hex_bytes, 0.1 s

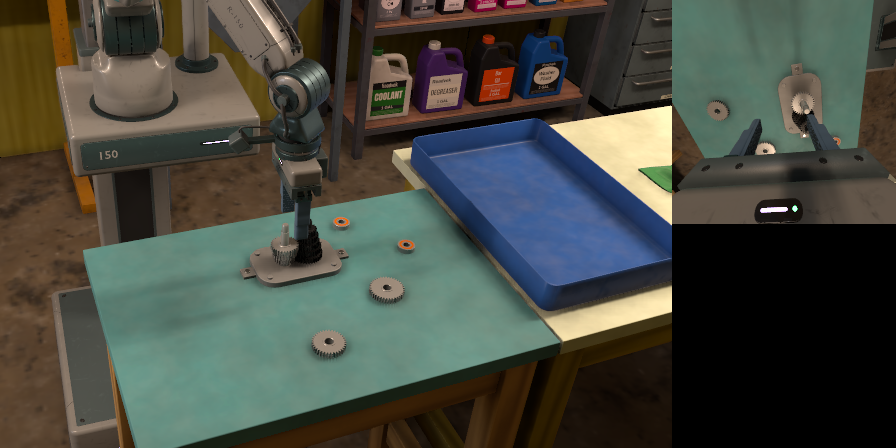R -15 747 1058, 1 100 0, -31 0 95, 65. Base. Camera 1676, 4 58 81, 100 -7 0

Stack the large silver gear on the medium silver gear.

7EC6FE85C800800800696800800800
